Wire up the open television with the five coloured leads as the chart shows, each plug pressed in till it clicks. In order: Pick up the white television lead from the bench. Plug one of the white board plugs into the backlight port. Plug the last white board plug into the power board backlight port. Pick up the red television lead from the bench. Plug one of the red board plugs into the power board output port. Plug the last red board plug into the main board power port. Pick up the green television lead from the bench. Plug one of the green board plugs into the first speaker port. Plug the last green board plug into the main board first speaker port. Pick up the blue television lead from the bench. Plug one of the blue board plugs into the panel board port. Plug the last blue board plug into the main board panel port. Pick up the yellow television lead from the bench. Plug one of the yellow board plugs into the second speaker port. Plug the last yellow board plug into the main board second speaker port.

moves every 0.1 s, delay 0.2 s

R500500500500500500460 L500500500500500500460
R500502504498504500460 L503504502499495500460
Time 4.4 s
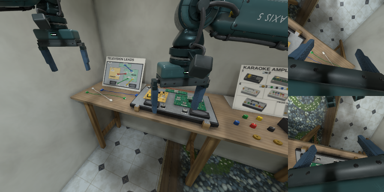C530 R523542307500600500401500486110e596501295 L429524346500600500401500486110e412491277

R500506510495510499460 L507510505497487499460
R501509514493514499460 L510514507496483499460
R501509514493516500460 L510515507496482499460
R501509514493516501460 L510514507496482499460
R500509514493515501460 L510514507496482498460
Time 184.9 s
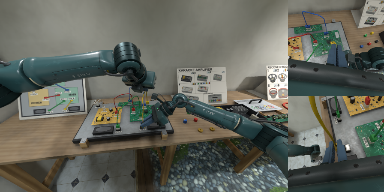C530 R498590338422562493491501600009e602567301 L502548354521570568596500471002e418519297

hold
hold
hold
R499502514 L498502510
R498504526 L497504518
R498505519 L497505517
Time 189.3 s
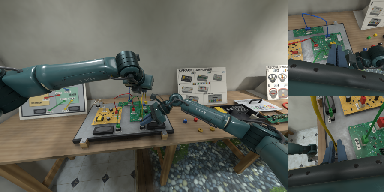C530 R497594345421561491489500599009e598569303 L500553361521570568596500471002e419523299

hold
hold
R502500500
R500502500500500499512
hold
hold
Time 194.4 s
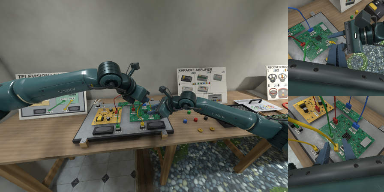C530 R510584359436561546545481587033e609561297 L503559348549571551573500431002e406530295

hold
hold
hold
hold
R500501500500499500500 L500501500
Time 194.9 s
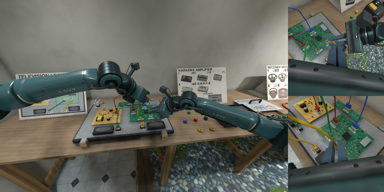C530 R510584359436561546545481587009e610560297 L503559348549571551573500431002e406530295

R500503500498494500500 L501507499
R501505499496488500500 L501515499
R501505499495485500500 L501519500
R500505500495485500500 L501517500
R500505500495485501500 L501510499
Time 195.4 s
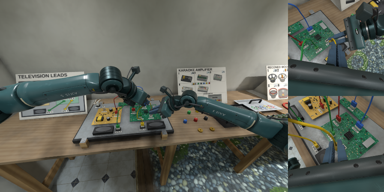C530 R510585358431563535533485593009e610560297 L504564348549571551572500431002e406532295

R500505499495485501500
R500505498495485500500 L500501500
R500506498495485500500
R500506499495485500500
R500505499495486500500
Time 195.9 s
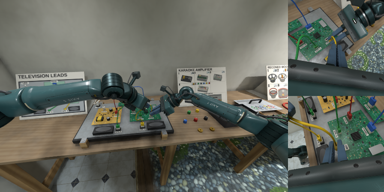C530 R510588358424564507505495600009e605562300 L504567348549571551573500431002e406535296

R500503500497491500500
R500501500
hold
hold
R500502515501500501500 L499502510
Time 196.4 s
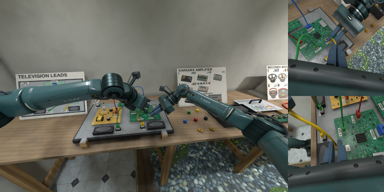C530 R510590357424564490488500599009e599564305 L504567348549571551573500431002e406535295

R500503526 L498503519
R499504519 L498505518
R499503506 L499504511
R500503500 L500503505
R499504499 L500503502
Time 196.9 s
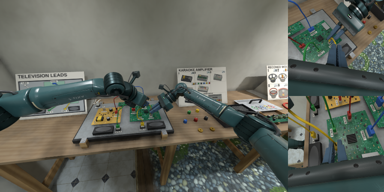C530 R510591365423563491488499599009e594564308 L503569354549571551572500431002e408536296

R499504500 L500504500
R499504500 L500504500e500499500
R499504499 L500504500e498498499
R499505499 L500504500
R499506499
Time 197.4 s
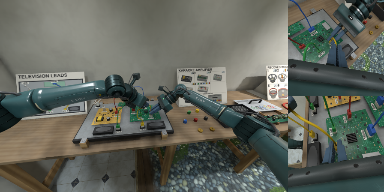C530 R510593365423563491488499599009e593565308 L503571355549571551572500431002e408537297

R500506499
R501507499
R503507499
R504507499
R505507499
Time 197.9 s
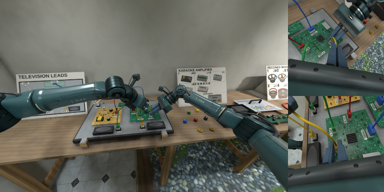C530 R510593365422562492488498599009e593566308 L503572355549571551573500431002e408537297

R503508499
R501509499
R500510499
R498511499
R498512499
R498511499
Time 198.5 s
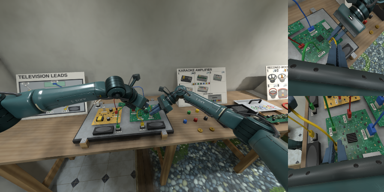C530 R510594365422562492488498599009e593566307 L503572355549571551573500431002e408537297

R500511499
R502512499
R501513499
R500513499
hold
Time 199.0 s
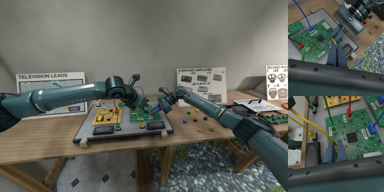C530 R510595365422561492488498599009e593566307 L503572355549571551573500431002e408537297

hold
hold
hold
L500501503
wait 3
R500508500
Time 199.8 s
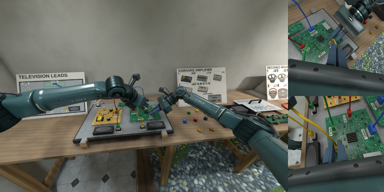C530 R510595365421561492488498599009e593567308 L503572355549571552573500431002e408537297

R502504500
R503501501
R504499501
R505498501 L500500500
hold
hold
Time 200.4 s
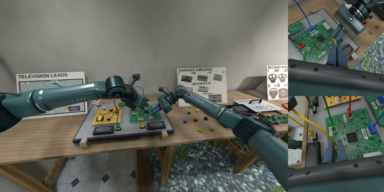C530 R510594365422562491488499599009e593566307 L503572355549571551572500431002e408537297

R502500501
R501502500500501499512 L500501500500500500526
R501502500 L500501500
hold
hold
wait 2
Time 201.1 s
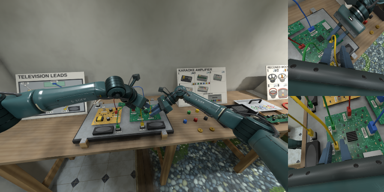C530 R510595365423563491489499599021e593566307 L503572355549571551572500431022e408537297

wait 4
L500499499
hold
hold
hold
R515488502500500500529 L495483495500500500522
R529475504 L490465489
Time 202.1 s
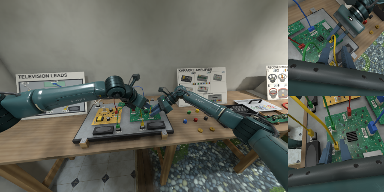C530 R510595365423563491489499599021e593566307 L503572355549571551572500431028e408537296

R531468503 L489457487
R526466501 L491460489
R520463498 L491466489
R516460494e512481496 L492471486
R513458489e512480496 L493479484
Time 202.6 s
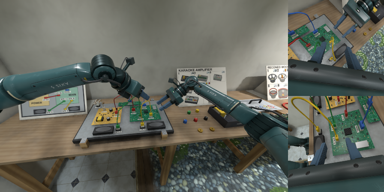C530 R524580366423563492489499599050e599560305 L498553349549570551573500431050e404529293

R512456485499500501500 L493487482
R512457484 L493491481
R512457483 L492492480
R511455482 L492493480e490491489
R510459484 L493494482500500501500e492492491
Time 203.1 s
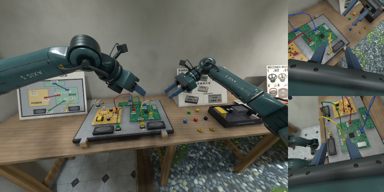C530 R531556358423563491489500599050e606550302 L494543340549570551572500431050e399524289

R506475491 L496496489
hold
hold
R500501500
hold
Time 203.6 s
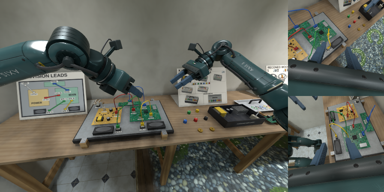C530 R535542353423563491489500599050e609544300 L492541333549571551573500431050e395522285

hold
hold
R500500500
hold
hold
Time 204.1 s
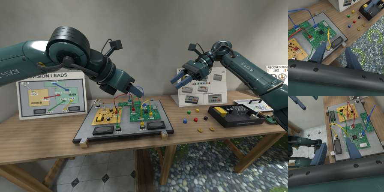C530 R535542353423563491488500599050e609544301 L492541333549571551573500431050e396522285

hold
hold
hold
hold
hold
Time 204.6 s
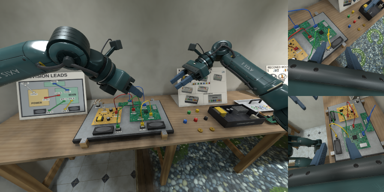C530 R535542353423563491488500599050e609544301 L492541333549571551573500431050e396522285

done
